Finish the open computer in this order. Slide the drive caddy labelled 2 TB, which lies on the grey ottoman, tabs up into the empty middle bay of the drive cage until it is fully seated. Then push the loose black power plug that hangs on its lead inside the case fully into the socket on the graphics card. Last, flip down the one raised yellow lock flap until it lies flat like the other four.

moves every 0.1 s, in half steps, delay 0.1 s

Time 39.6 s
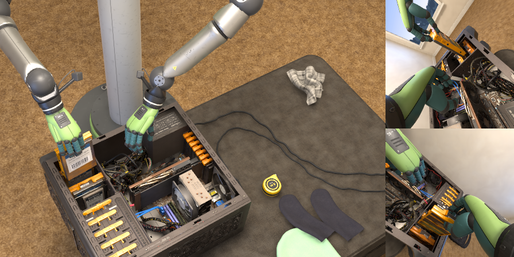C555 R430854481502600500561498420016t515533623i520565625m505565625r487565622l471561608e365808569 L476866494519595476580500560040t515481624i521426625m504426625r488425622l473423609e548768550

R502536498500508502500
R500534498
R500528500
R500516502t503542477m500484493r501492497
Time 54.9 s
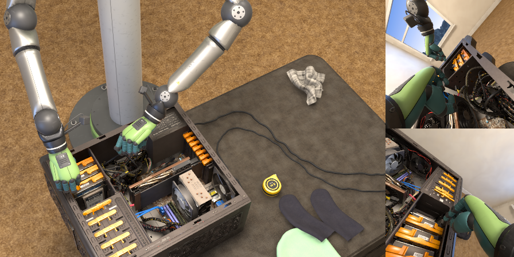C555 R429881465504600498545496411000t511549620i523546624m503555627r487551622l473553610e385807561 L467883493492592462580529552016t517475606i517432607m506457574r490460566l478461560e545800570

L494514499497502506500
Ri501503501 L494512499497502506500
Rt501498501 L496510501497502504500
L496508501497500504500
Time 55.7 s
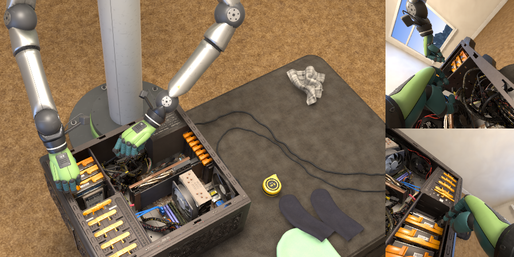C555 R429881465504600498545496411000t511549620i523546624m503555627r487551622l473553610e385807561 L466887492487591460580534550016t518475606i517432607m506457574r490460566l478461560e541806575

hold
L497510495
L494522489
L492530485500498500500
L494532485
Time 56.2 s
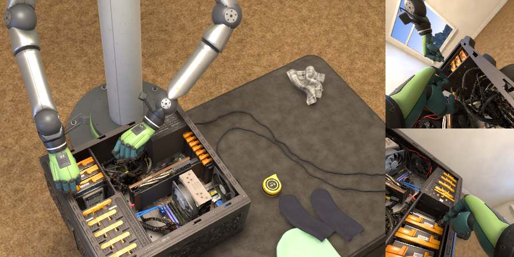C555 R429881464504600498545496411000t511549620i523547624m503555627r487551622l473553610e385807561 L465890491487591460579534550016t518475606i517432607m506457574r490460566l478461560e536809575

L494532485
L494528485
Rt501497501 L496522489
Rm500498499 L499516494
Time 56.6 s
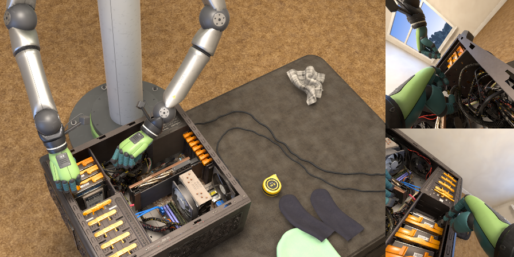C555 R429881464504600498545496411000t511549620i523547624m503555627r487551622l473553610e385807561 L464898487487591460579534551016t518475606i517432607m506457574r490460566l478461560e527812574

L499508496
hold
hold
hold
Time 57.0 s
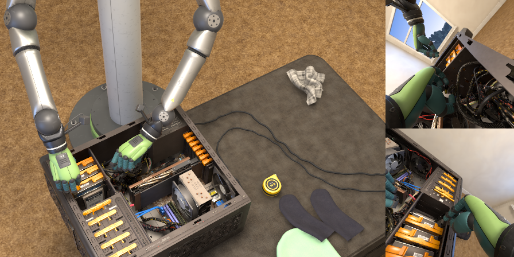C555 R429881464504600498545496411000t511549620i523547624m503555627r487551622l473553610e385807561 L463899487487591460579534551016t518475606i517432607m506457574r490460566l478461560e525812574

L500502498t500499500
L500504498t500494498i501506498m500500499r500500499l501500499
Lt500498500i500502500m500499500r500499500l501500500
L500502500t500496500i500504501r500499500
Lt500498501i500503502m500500501r500500501
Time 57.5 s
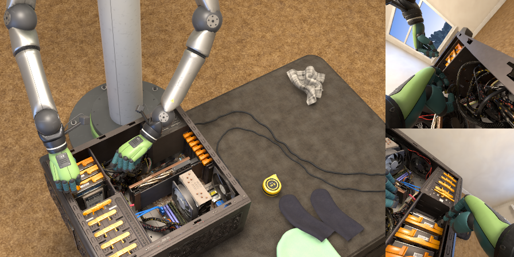C555 R429881464504600498545496411000t511549620i523547624m503555627r487551622l473553610e385807561 L463899487487591460579534551011t518472606i518435607m506456574r490460566l479461560e524812574

Li500504501
Lt500498500i501505500
Lt500497500i501506500
Lt500497500i501506500
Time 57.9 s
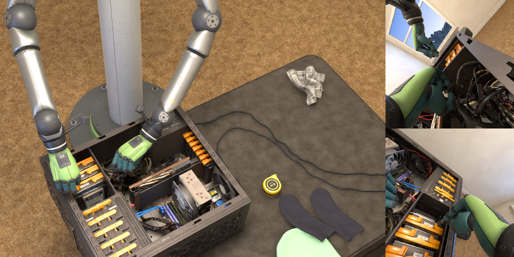C555 R429881465504600498545496411000t511549620i523547624m503555627r487551622l473553610e385807561 L463899487487591460579534551006t518469606i518439608m506457574r490460567l479461560e524812574

Lt500497500i500505500
Lt500497500i500506500
Rm500497499 Lt500496500i501506499
Lt500498499i500503498
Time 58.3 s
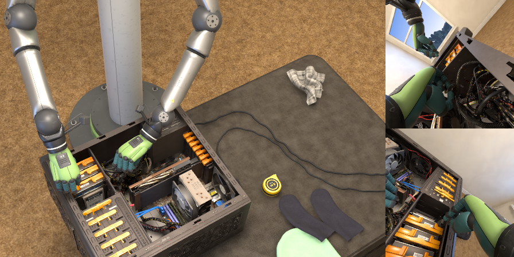C555 R429881465504600498545496411000t511549620i523547624m503555627r487551622l473553610e385807561 L463899487487591460579534551001t517467607i518444609m506457574r490460567l479461560e525812574

Lt502486492i503514490m500500498r500500498l500500498
Lt504475483i506524481m500500497r500500497l500500497
Lt505470477i507528475m500500497r500500497
Lt505471478m500500497r500500497l501500497
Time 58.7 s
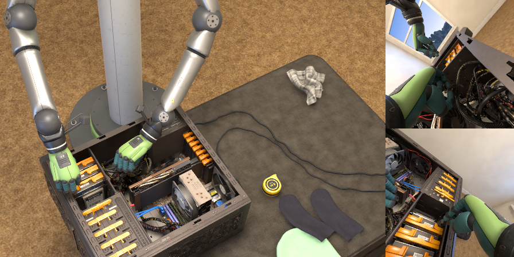C555 R429881464504600498545496411000t511548620i523547624m503555627r487551622l473553610e385807561 L463899487487591460579534551000t517465606i519445608m506457572r490460564l479461558e524812574

Lt505471479i507527476m500500497r500500497
Li507528477m500500497r500500497l501499498
Lm500500497r500500497l500500498
Lm500500497r500500497l500500498
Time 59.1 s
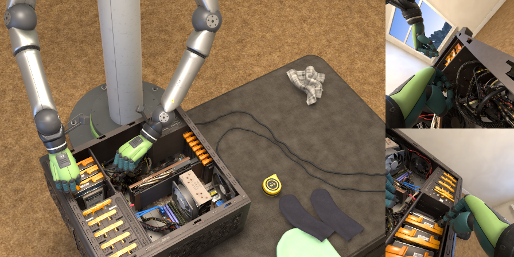C555 R429881464504600498545496411000t511548620i523547624m503555627r487551622l473553610e385807561 L464899487487591460579534551000t517464605i519444608m507457568r490460560l479460555e524812574

Rt502498501 Lm500500497l500500498
L498498500m500500497r500499498l500499498
hold
Li507528476m500499498r499499498l500499499
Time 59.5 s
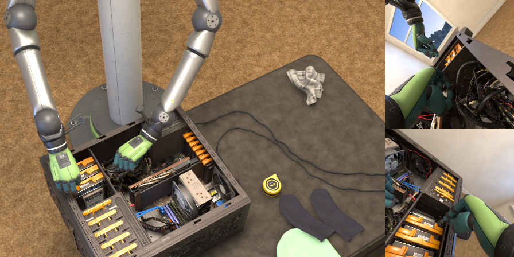C555 R429881464504600498545496411000t511548620i523547624m503555627r487551622l473553610e385807561 L463899487487591460579534551000t517464606i519444608m507456564r490459557l479460552e524812574

Lr499499499l500499499
Rm501497498 Lm500499499
Lr500498499l500499499
Rt501498501 L501494496500500498500
L506488489503500492500
L511484480506498489500
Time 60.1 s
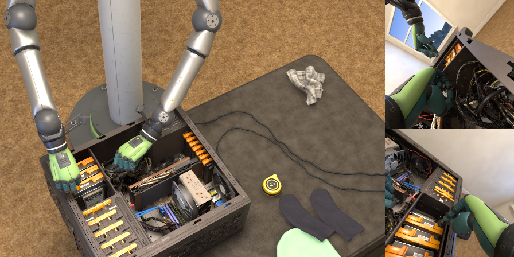C555 R429881464504600498545496411000t511548620i523547625m504555627r487551622l473553610e385807561 L464899486489591460579532551000t517464606i519444608m507455563r490457556l478458551e525811572

L512480476506498485500
Ri501503501 L515478472505498483500
Rm500498499 L519476469505498481500
R500498500 L518476466505498481500t505471478
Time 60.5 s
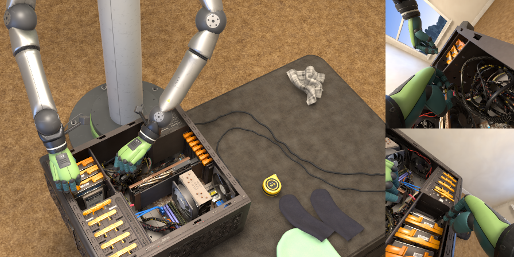C555 R429881465504600498545496411000t511548620i523547625m504555627r487551622l473553610e385807561 L466897483501594465582519553000t518464606i519445608m507455563r490457556l478458551e527801562

L520476465503498482500i507529475
L520476467502498486500
L517478472
Lt504470476
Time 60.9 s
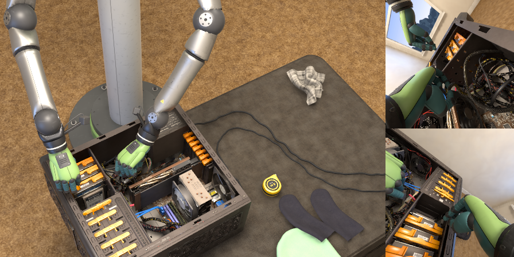C555 R429881464504600498545496411000t511548620i523547625m503555627r487551622l473553610e385807561 L467896480509594468584511554000t518464607i519444609m507455563r490457556l478458551e524794555

Li507529474
hold
L512480478499498496500
L515478470502498488500
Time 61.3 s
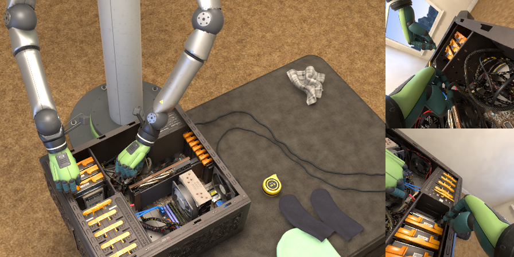C555 R429881464504600498545496411000t511548620i523547625m503555627r487551622l473553610e385807561 L468896480509594468584510554000t518464607i519444609m507455563r490457556l478458551e523793554

L518474462503500480500
L523472455504500474500
L528468452502498476500
L526464452499496482500
